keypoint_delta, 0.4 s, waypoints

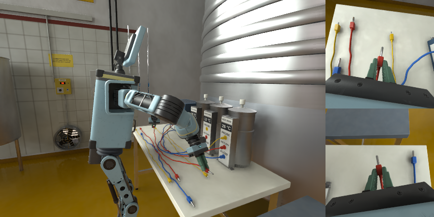R 222 442 726, 33 82 -46, -81 0 -59, 15. L -92 476 1551, -10 82 56, 99 0 17, 15. Base. Camera 546, 0 18 98, 100 -1 0

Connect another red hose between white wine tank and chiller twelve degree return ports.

R513394575521500550560500555 L508441523548499484579499508 B500500500
